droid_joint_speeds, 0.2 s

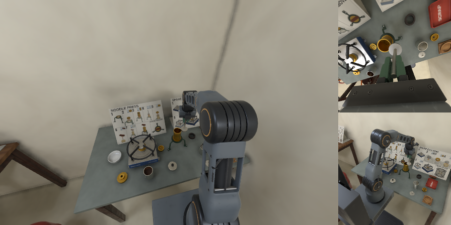R joints 9 17 102 0 52 2, 522 -70 305, 16 -2 -99, -18 -98 -1, 12. Torso joints 584. Base. Camera 23 147 803, 75 -16 -64, -21 -98 0

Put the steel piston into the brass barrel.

[-0.28, 0.20, -0.23, -0.05, 0.05, 0.31, 1.00, 0.000, 0.000, 0.000, 0.00]
